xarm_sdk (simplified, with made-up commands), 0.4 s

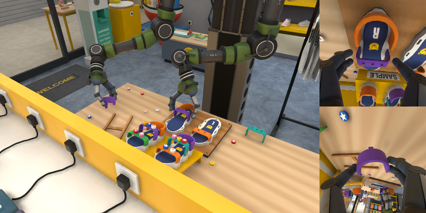R 509 -344 76, 8 48 -87, -94 -25 -23, 66, tips 0 -42 145, 12 40 146, -12 41 146. L 371 -8 64, 35 -1 -94, -1 100 -1, 91, tips 0 55 144, 12 -53 146, -12 -53 146. Base. Camera 1102 439 691, -64 -51 -57, -60 80 -3
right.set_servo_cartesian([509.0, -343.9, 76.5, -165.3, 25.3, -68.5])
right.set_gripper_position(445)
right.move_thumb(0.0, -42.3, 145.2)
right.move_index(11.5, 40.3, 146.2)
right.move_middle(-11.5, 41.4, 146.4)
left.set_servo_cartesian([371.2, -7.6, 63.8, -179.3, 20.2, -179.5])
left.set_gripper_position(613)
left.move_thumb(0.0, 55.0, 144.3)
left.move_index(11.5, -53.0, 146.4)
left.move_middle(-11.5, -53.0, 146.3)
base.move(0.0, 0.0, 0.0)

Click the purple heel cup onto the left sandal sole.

right.set_servo_cartesian([501.6, -248.8, 104.8, -147.2, 4.3, -27.0])
right.set_gripper_position(347)
right.move_thumb(0.0, -33.7, 144.4)
right.move_index(11.5, 34.0, 145.5)
right.move_middle(-11.5, 33.6, 145.6)
left.set_servo_cartesian([402.8, 6.5, 103.2, -164.1, 19.4, -162.3])
left.set_gripper_position(653)
left.move_thumb(0.0, 57.7, 145.0)
left.move_index(11.5, -56.6, 146.2)
left.move_middle(-11.5, -56.6, 146.1)
base.move(-0.1, -0.1, 0.0)
